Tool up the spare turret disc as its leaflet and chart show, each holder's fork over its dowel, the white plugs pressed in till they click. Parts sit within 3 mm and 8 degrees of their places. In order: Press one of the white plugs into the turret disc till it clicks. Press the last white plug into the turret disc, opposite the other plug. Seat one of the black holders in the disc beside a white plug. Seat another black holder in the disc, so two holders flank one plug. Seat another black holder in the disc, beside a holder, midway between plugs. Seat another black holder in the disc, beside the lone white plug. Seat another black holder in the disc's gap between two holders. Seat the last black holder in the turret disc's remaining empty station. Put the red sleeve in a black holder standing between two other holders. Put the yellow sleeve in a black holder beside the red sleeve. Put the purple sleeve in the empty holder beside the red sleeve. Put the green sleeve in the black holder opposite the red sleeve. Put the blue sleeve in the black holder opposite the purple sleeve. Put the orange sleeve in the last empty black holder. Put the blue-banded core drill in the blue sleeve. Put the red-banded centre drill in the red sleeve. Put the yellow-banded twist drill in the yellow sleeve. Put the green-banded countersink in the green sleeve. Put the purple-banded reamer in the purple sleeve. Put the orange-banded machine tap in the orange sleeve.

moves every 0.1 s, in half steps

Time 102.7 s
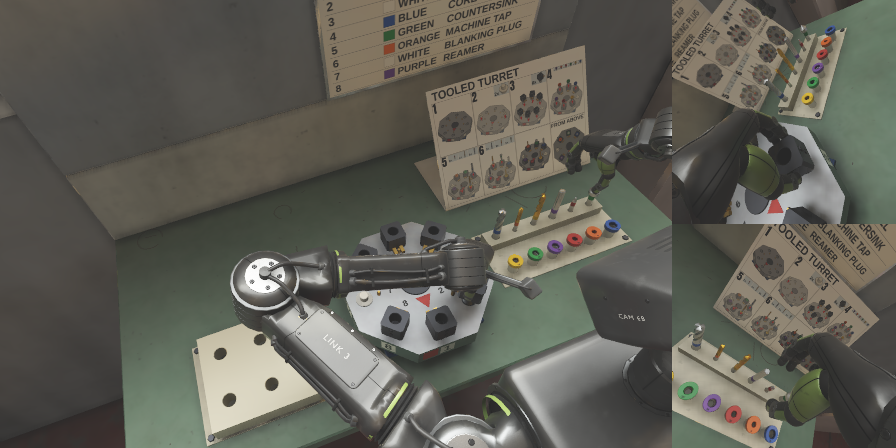C552 R607681419500600500465500594048t515515624i524578625m506578625r490540566l478539559e685652367 L544700370500600500458500409040t516482624i524426626m506426625r490457556l478459551e460637332

L498526496
L501522497
L501516497
L498510496
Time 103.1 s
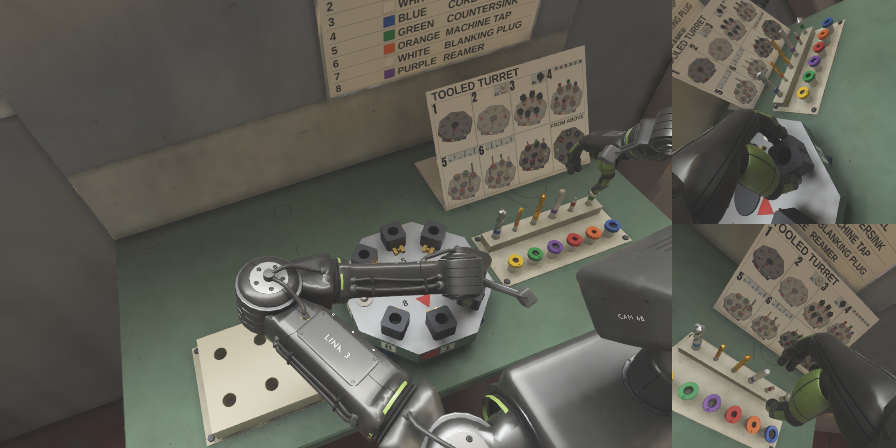C552 R607681419500600500465500594048t515515624i524578625m506578625r490540566l478539559e685652367 L544706370500600500458500409040t515482624i524426626m506426625r490457556l478459551e460642333

L500504496502502499500
L501500497
hold
hold
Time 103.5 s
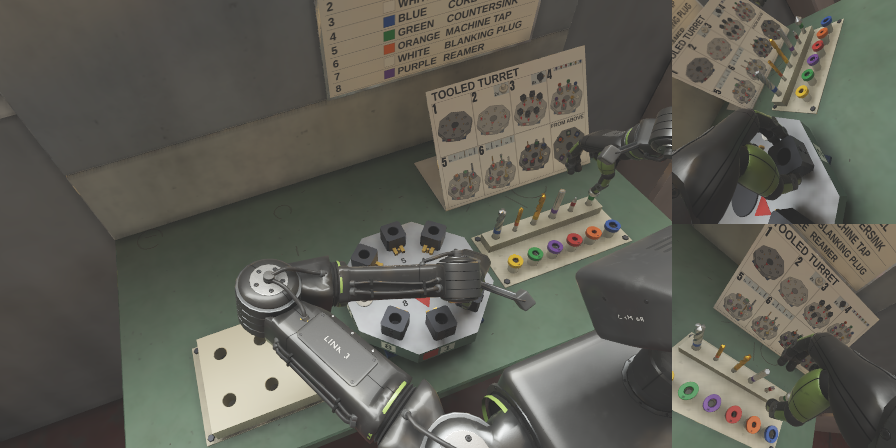C552 R607681419500600500465500594048t515515624i524578625m506578625r490540566l478539559e685652366 L544707370500600501457500409040t515482624i524426626m506426625r490457556l478459551e460643333

R501484497 L501498497t501478495i499511498m500510497
R500472496500498500500 Lt500492499i500504499m500504499
R500464491500496500500 Lt500501500i500499500m500499500
R502466486500494500500 Lt500503500i500497500m500497500
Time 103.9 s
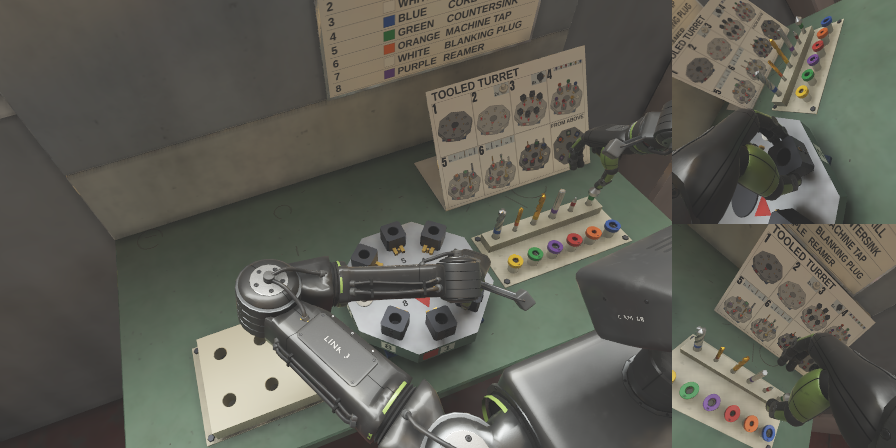C552 R607676418500600500463500593048t515515624i524578625m506578625r490540566l478539559e685651367 L544707370500600501457501410042t515483625i524426625m506426625r490457556l478459551e460643333

R508488474500492500500 L500498496t500504500i500495500m500495500
R510520464500488500500 L500496496t501508500i500490500m500490500r500502504l500500503
R510556464500482500500 L498488496t501506500i500493500m500493500r500501503l500501503
R508582470500476500500 L498474496t500503500r500502507l501502506e500474496
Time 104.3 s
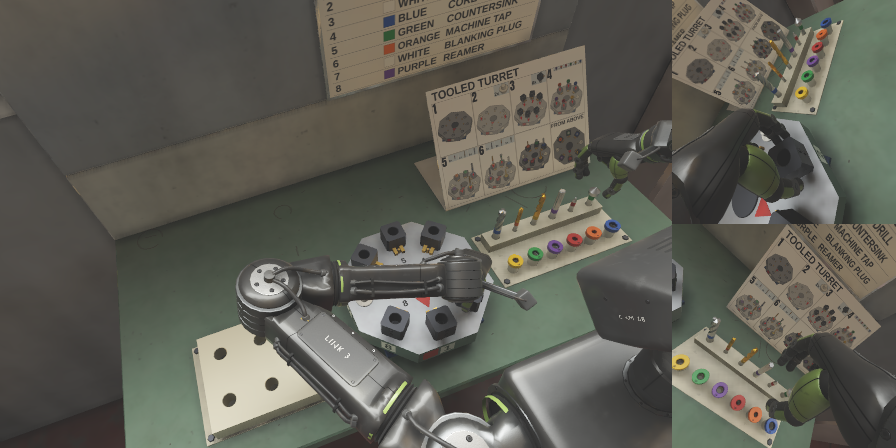C552 R610681412500600500454500589048t515515624i524578625m506578625r490540566l478539559e689651360 L545706370500600501457501410058t515490625i524417626m506417625r490458559l478459553e460642333

R504598476500472500500 L496456497r500501504l500501504
R503604483500472500500 L489442496r500500504l500500503
R501604488500474500500 L469436490500498500500t500499500r500500502l500500502
R499596494500478500500 L447438485500494500500r500500502
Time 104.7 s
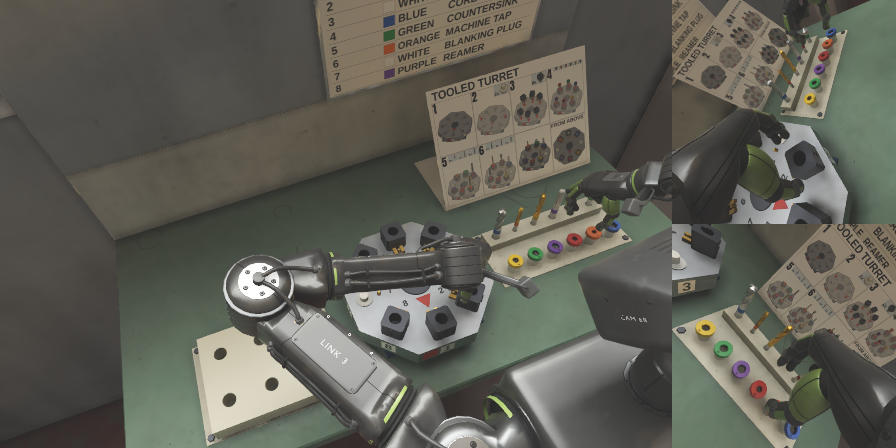C552 R611704409500600500437500578048t515515624i524578625m506578625r490540566l478539559e693652353 L542694369500600501458501409058t515490625i524417626m506417625r490459563l478460557e457634328

R497578495502486499500 L423446481498492501500
R499560494502494499500 L410454478498492501500r500500502l501500501
R500538496 L405458476500490500500r500501501e452498392
R499522498 L402460475500488500500r500501501e458504387
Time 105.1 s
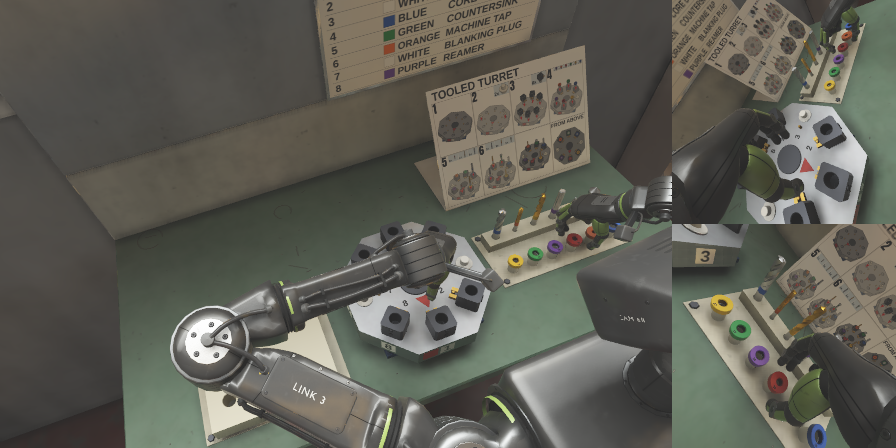C552 R610718409500600500432500573048t515515624i524578625m506578625r490540566l478539559e692654354 L523684365500600501464501407058t515490625i524417626m506417625r490459565l479460559e446631306

R499510498 L402462475500488500500
L403462477498490501500
L403462477498490501500
L403462477500488500500
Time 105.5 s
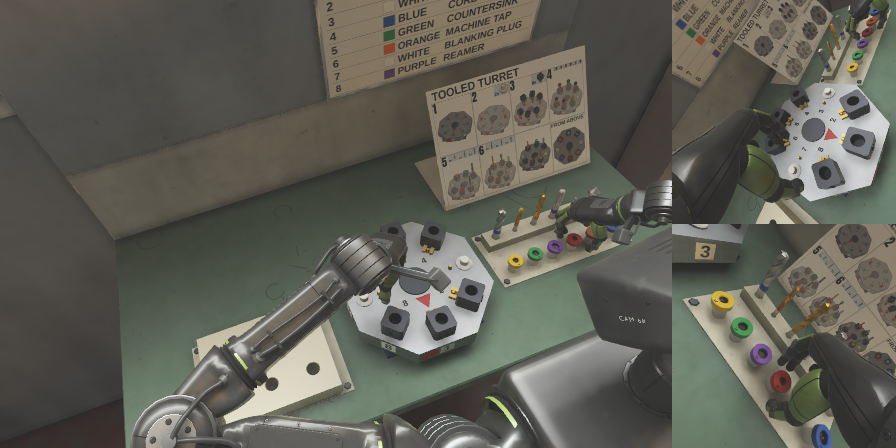C552 R610720409500600500432500573048t515515624i524578625m506578625r490540566l478539559e692654355 L501676360500600500472501404058t515490625i524417626m506417625r490460566l479460559e441636283

L403462477500488500500
L403462477498490501500
L406464478499490503500
L413466479499492503500
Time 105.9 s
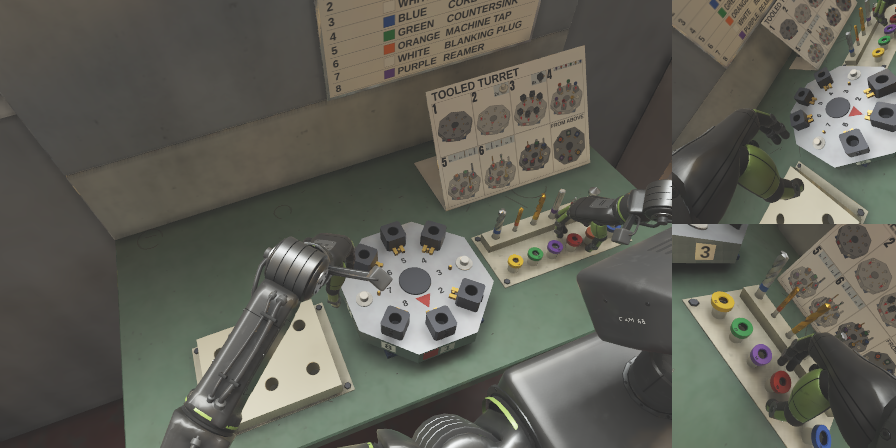C552 R610720409500600500432500573048t515515624i524578625m506578625r490540566l478539559e692654355 L480668355500600501480501402058t515490625i524417626m506417625r490460566l479460559e441643267

L430470482500494500500
L448476487
R502498499 L465486492
L480490496
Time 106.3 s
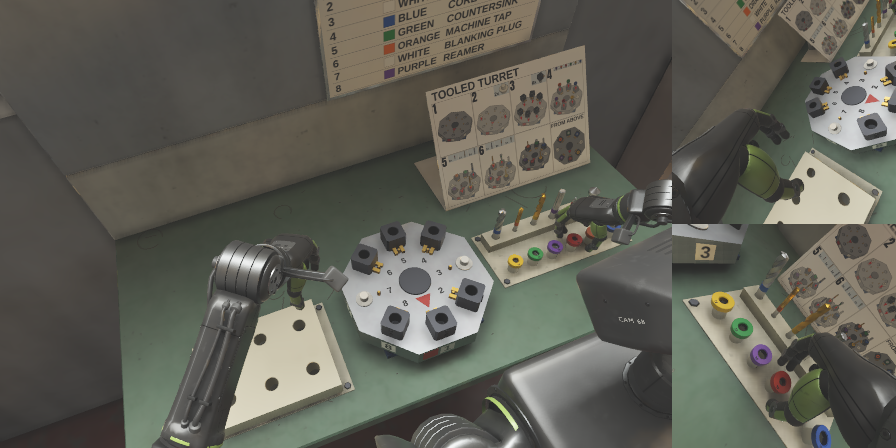C552 R610719408501600500432500573048t515515624i524578625m506578625r490540566l478539559e692654355 L467663352501600501483501401058t515490625i524417626m506417625r490460566l479460559e442645262

L492494497
hold
hold
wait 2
R502498499 L504498498
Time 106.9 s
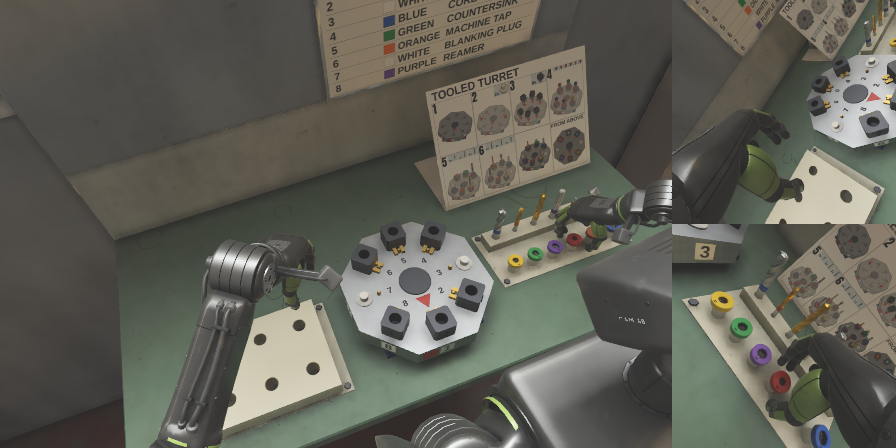C552 R610719409501600500432500573048t515515624i524578625m506578625r490540566l478539559e692654355 L466662352500600500483501401058t515490625i524417626m506417625r490460566l479460559e442645262

hold
L502498499
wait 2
R501500502t500505500i500495500m500496500
R503500505
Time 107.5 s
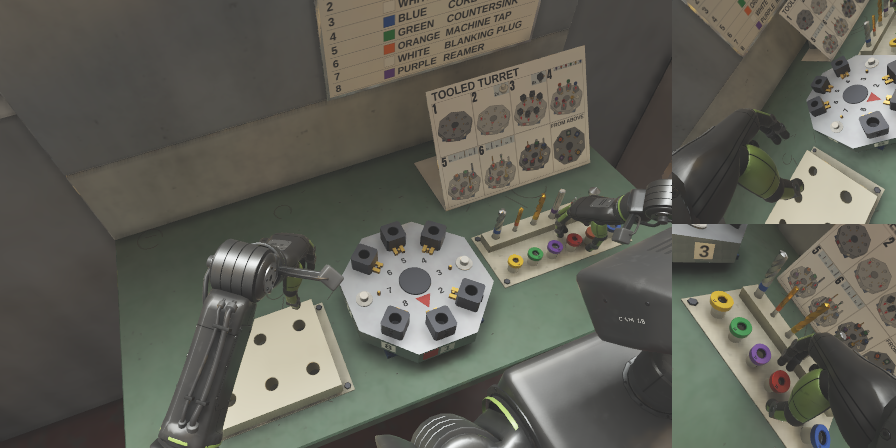C552 R611720409501600500432500573047t515516624i524577625m506577625r490540566l478539559e692654355 L467662352500600501483501401058t515490625i524417626m506417625r490460566l479460559e442645262

Rm500496500
Rt500503500m500499500r500500499
Rt501513498i499494499m500494499r500500497l501500498
Rt500503500i500498500m500498500r500500499l501500500
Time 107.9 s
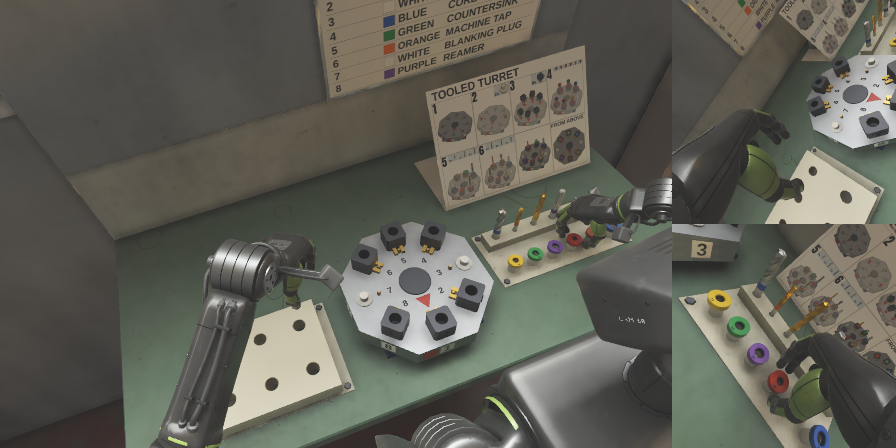C552 R611720410501600500432500573035t515522624i523572625m506573625r490540565l478539559e692654355 L467662352500600500483501401058t515490625i524417626m506417625r490460566l479460559e442645262

Rt500501501i500497501m500497501r500500501
Rt499495501i501502501m500497501
Rm500496500r500500501l500500501
Rt500498500m500495500
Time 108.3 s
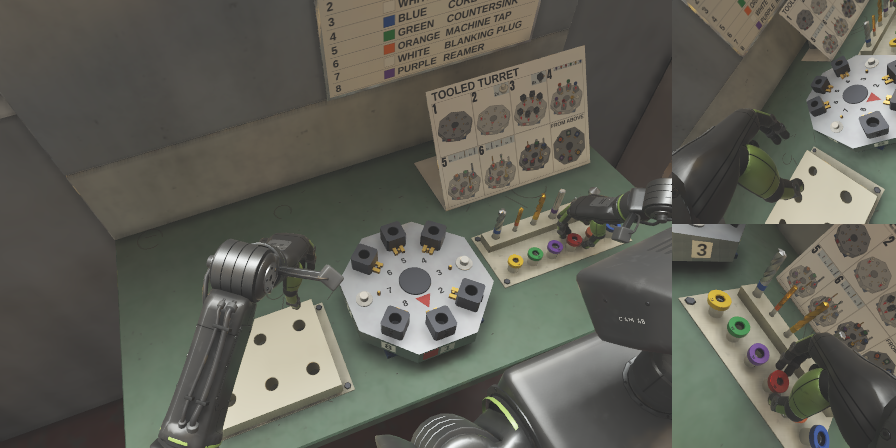C552 R611720410501600500432500573033t515522624i524571626m506568625r490540566l479539559e692654355 L467662352500600500483501401058t515490625i524417626m506417625r490460566l479460559e442645262

Rm500495500
Rm500495500
Rt500503499i500497499m500500499
Rt501508499i499495499m500498499r500500498l500500498
